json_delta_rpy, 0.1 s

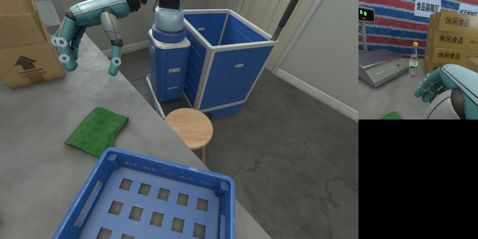R 648 590 842, 25 46 -85, 97 -14 21, 67, tips 18 13 148, 25 98 149, 4 98 149, -15 98 145, -33 101 130. Camera 603 967 1068, -30 -57 -76, -93 36 10

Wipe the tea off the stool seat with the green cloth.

{"done": true}
